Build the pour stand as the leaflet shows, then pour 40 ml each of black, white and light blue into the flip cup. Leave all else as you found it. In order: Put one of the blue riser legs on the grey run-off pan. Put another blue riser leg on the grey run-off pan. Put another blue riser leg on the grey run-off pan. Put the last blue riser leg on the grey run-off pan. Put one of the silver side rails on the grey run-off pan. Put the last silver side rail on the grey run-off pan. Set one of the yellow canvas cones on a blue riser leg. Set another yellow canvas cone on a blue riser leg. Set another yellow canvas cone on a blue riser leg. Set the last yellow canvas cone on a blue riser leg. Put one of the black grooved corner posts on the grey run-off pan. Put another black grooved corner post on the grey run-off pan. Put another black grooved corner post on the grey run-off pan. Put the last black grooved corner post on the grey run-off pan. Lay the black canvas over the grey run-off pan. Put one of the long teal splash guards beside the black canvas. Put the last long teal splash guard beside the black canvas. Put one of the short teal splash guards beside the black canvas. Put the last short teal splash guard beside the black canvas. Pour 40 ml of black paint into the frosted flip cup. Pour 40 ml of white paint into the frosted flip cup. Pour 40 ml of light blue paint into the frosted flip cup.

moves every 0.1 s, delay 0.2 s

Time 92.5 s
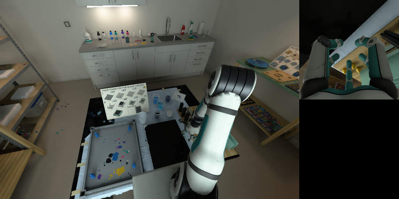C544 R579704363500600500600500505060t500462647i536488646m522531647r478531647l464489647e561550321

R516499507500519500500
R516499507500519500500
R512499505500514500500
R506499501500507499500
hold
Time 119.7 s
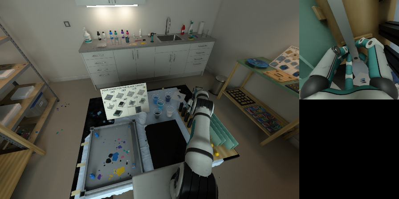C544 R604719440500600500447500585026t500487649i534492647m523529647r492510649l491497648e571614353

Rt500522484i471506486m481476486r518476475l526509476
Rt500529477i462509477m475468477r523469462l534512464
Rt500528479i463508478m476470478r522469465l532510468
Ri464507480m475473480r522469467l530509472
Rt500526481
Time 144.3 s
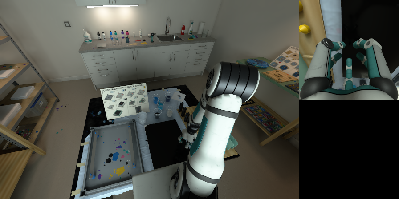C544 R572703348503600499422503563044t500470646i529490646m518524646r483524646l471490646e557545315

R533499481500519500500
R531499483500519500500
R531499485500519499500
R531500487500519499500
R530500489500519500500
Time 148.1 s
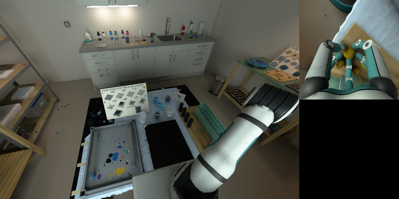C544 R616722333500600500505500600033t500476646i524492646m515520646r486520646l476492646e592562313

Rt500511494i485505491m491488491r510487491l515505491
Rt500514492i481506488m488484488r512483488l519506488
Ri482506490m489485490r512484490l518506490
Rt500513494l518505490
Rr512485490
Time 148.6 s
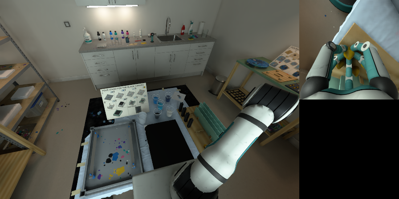C544 R615722333500600500505500600023t500481645i519494645m511515645r488516645l481494645e592563313

Rm489486490
hold
R499497499
R498485500
R494472502
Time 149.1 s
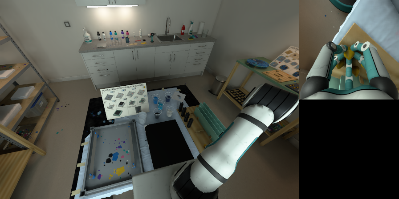C544 R615722333500600500505500600023t500481646i519494645m512515645r488516645l481494645e592563313

R476474507
R457485512
R448493516
R446495518
R447495519
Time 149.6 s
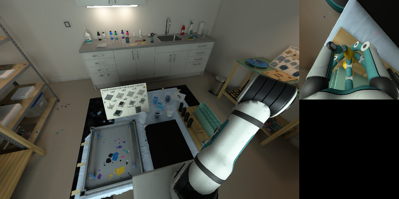C544 R603713336500600500505500600022t500481646i519494645m512515645r488516645l481494645e582554312

R447495521
R448496522
R448496522
R448496520
R446496518
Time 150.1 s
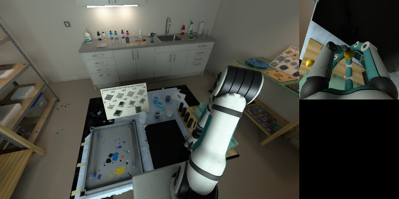C544 R576711347500600500505500600022t500481646i519494645m512515645r488516645l481494645e565551320

R445496513t500513493r512485489l517504491
R445496510
R445496506
R444496504
R443496502
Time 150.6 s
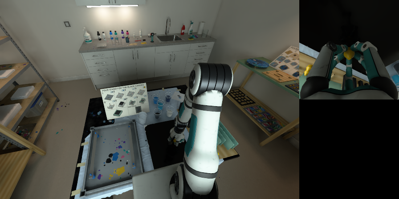C544 R547709354501600500505500600022t500481646i519494645m512515645r488516645l481494645e546549323

R443496500
R444495498
R444495498
R444495500
R444496502
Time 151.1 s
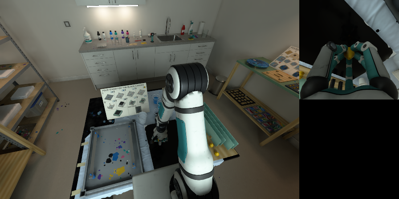C544 R517707355501600500505500600022t500481646i519494645m512515645r488516645l481494645e528548321

R445496506
R445495509
R445495510t500513492m489487491r513485489l518503490
R445495510
R446496511
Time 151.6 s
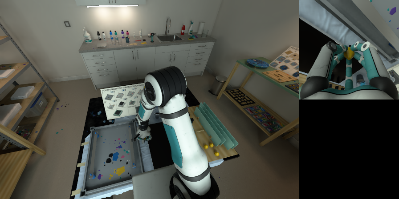C544 R488705357501600500505500600022t500481646i519494645m512515645r488516645l481494645e513550318

R446495511
R446495510
R446495510
R446495510
R446495510
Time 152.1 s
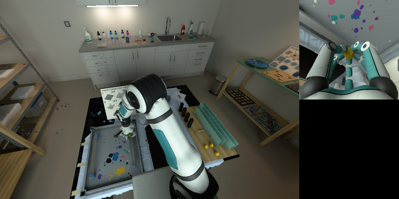C544 R458702363500600500505500600022t500481645i519494645m512515645r489516645l481494645e500557317

R446495510
R447495511
R447495511
R446495510
R446495510
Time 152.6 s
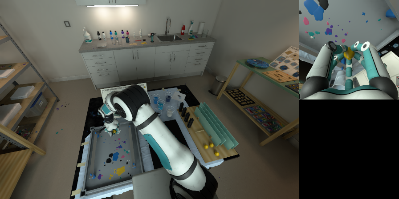C544 R429700368500600500505500600023t500481645i519494645m512516645r489516645l481494645e487568318

R447495510
R449496509
R455498508
R470503506
R486507503
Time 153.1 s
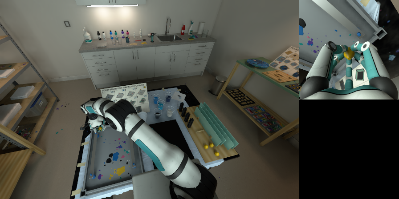C544 R401699374501600500505500600023t500481645i519494645m512516645r489516645l481494645e475587320

R496506501
R499502500
R501501499
hold
hold
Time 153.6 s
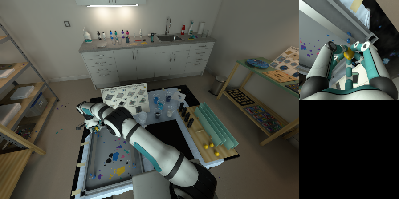C544 R394702375500600500505500600023t500481645i519494645m512516645r489516645l481494645e471598320

hold
hold
hold
R503498499
hold
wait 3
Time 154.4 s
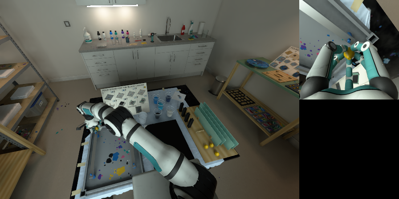C544 R395702375500600500505500600023t500481645i519494645m512516645r489516645l481494645e471598320

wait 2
R501499499
R500500497r514485488l517504490
R499501496
R498502495
R498502496
R499502496
R499501496
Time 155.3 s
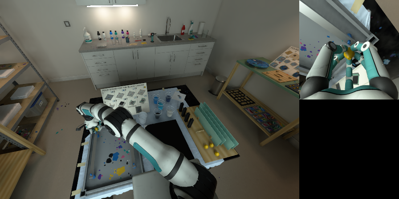C544 R394703374500600500505500600023t500481645i519494645m512516645r489516645l481494645e471598320

R499501495
R498502495
R499502496
R499502496
R499502496
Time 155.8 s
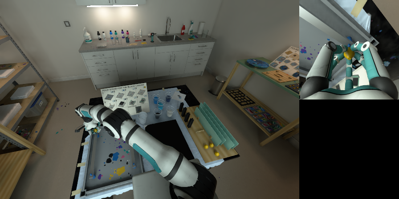C544 R393704372500600500505500600023t500481645i519494645m512516645r489516645l481494645e470600319

R499503496
R500503498
R501504499i483507490l517503491
R501504499
R501504499
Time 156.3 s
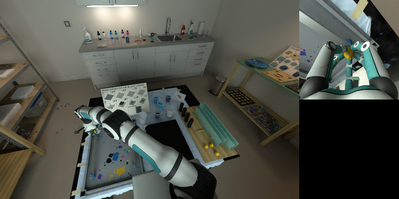C544 R392707370500600500505500600023t500481645i519494645m512516645r489516645l481494645e469601319

R501504499
R501504499
R502505499
R502503499
R502502499
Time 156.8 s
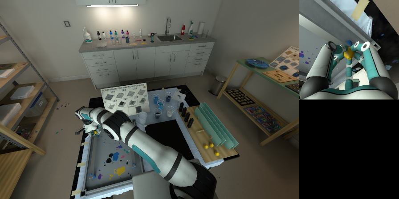C544 R391710370500600500505500600023t500481645i519494645m512516645r489516645l481494645e469603319

hold
hold
R501499499
hold
hold
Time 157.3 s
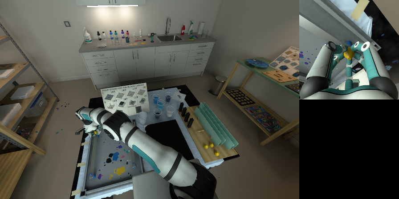C544 R391710371500600500505500600023t500481645i519494645m512516645r489516645l481494645e468604319

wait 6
Rt500507497i491503496m494493496r507492495l509502496
Rt500499500i499500500m500499500r500499500l501500500
Ri501500500m500501500r500501500l499500500
R501499499m500501500
Rt500500499i501500499m500501499r500501499l500500499
Rt500499500m501501500l499499500
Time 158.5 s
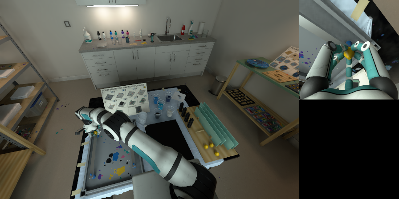C544 R391710371500600500505500600025t500480646i520493646m512516646r488517646l480494646e469604319

Rt500498500i502499500m502502500r499502500l498499500
Rt500498500
R502492499t500496500i503499500m502503500r498502500l498499500
R502480499t500492500i505499500m504505500r497504500l495498500
R511472498t500494501i504499501m503505501r497504501l495498501
R526472496i504499501
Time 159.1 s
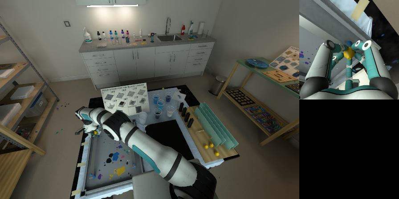C544 R391709370500600500505500600031t500477645i523493645m514519645r486520646l478493646e469603319

R542480494t500499501i502499501r498502501l497499501
R551490492
R555497491
R556499490
R556499491
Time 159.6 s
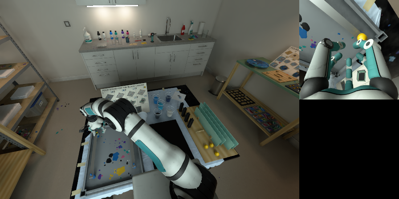C544 R406699368499600500505500600042t500471646i528491646m517524646r483523647l472491647e477581317

R557499491
R556499491t500499500
R556499491
R556499491
R556500490
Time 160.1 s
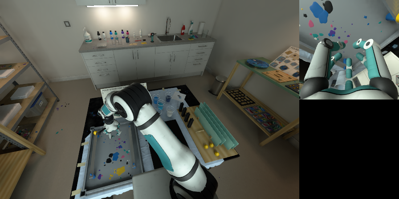C544 R436699364499600500505500600043t500470646i528491646m517524646r483524647l472491647e490563316

R556500490
R556499491
R556499491
R556500491
R556500491
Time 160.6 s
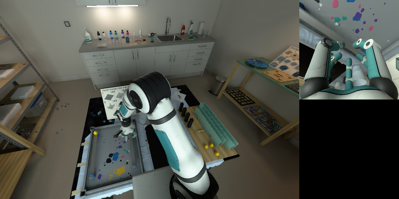C544 R465699360499600500505500600043t500470646i528491646m517524646r483524647l472491647e503553315

R556499491
R556499491
R556500492
R557500494
R557500497
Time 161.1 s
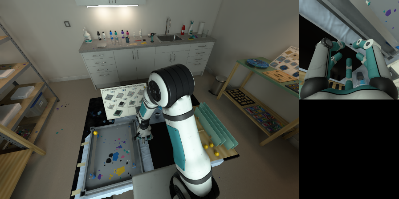C544 R494699355499600500505500600043t500470646i528491646m517524646r483524647l472491647e517546314

R556500500
R556499503
R557499503
R557500501
R557500499
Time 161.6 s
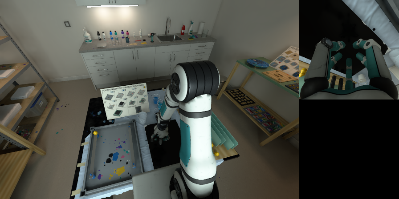C544 R524699354499600500505500600043t500470646i528491647m517524646r483524647l472491647e532543314

R557500496
R556500493
R556500490
R556500487
R555500486
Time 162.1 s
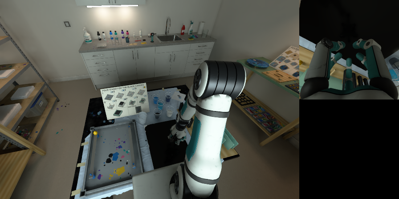C544 R553700353499600500505500600043t500470646i528491647m517524646r483524647l472491647e547543314

R554500484
R554500482
R554499481
R554499482
R554500484
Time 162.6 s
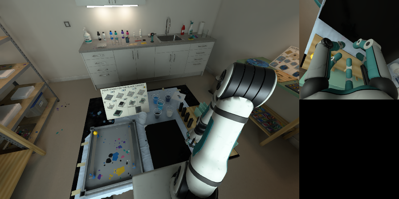C544 R582700346499600500505500600043t500470646i528491647m517524646r483524647l472491647e562544310

R555500486
R555500489
R556500491
R550507492
R540519494
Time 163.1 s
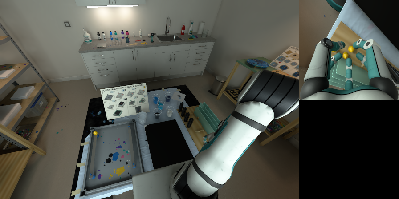C544 R610700338499600500505500600043t500470646i528491647m517524646r483524647l472491647e576547305

R525525496
R510521498
R502513500
R499506500500499499500
R499503500
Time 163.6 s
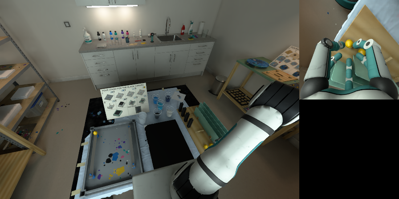C544 R627709335499600500505500600043t500470646i528491647m517524646r483524647l472491647e589556307

hold
hold
hold
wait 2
R497500500
hold
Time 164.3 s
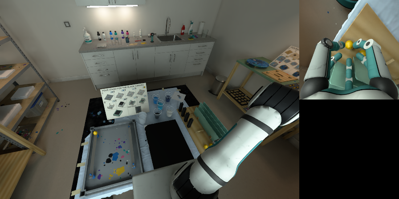C544 R628711335500600500504500600043t500470646i528491647m517524646r483524647l472491647e590558308

hold
R499499499
hold
R499500499
R500510500
R500523500500501500500
R500527500
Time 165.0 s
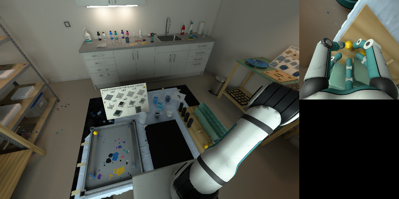C544 R627711335500600500504500600043t500470646i528491647m517524646r483524647l472491647e590558308

R500522500
R500512499
hold
hold
Ri499500500r500499500l501500500
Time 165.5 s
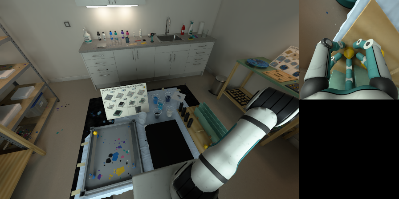C544 R627722335499600500505500600043t500470646i528491647m517524646r483524647l472491647e596565312

Rt500504500i496501500m498497500r503496500l504501500
Rt500507500i493502500m496494500r505493500l508502500
Rt500510500i490503500m494492500r506491500l510503500
Rt500510500i495502500m494492500r503496500l505502500
Rt500504500i495502500m497496500r503495500l505502500
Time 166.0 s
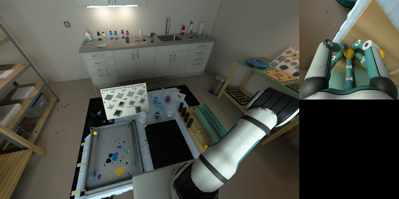C544 R627722335500600500505500600033t500475646i523492647m515520646r486519647l477492647e596565312

Ri496501498r503497498l503501498
Rt500506496i488504494m494492494r508490494l512503494
Rt500512493i481506489m489485489r512484489l518506489
Rt500515492i478507487m487483487r514482487l521507487
Rt500514492m488484488
Rl520506488
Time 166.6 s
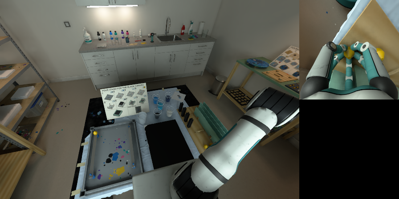C544 R627722335500600500505500600023t500481646i519493647m511516646r488516647l481494646e596565312

Ri480508487l520505488
Rt500513493
hold
R499499500
R499488500
R499472500
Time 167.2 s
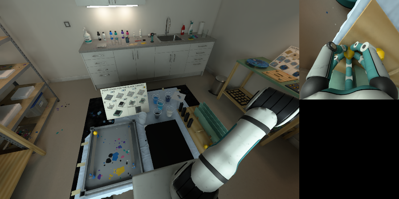C544 R627722335500600500505500600022t500481646i519493646m511516646r488515647l482494646e596565312

R497458499
R492451498
R477459496
R460474494500500500500
R449488494
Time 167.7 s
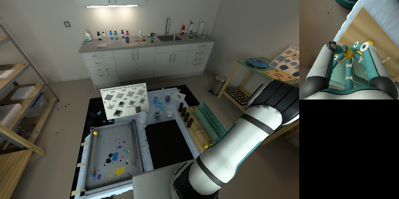C544 R625704335500600500505500600022t500481646i519493646m511516646r488515647l482494646e587554306

R445495497
R446498506
R449499515
R451499523
R452499528
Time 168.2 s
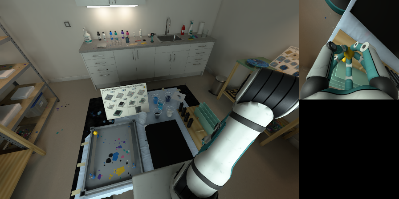C544 R598699335500600500505500600022t500481646i519493646m511516646r488515647l482494646e572544304

R452499527
R451499524
R449499520i481509488r515483487l520504488
R447499518
R447499514
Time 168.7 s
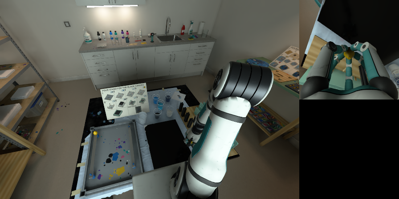C544 R573699348501600500505500600022t500481646i519493646m511516646r488515647l482494646e558543310

R446499511
R445499506
R445499502
R445499498
R445499495
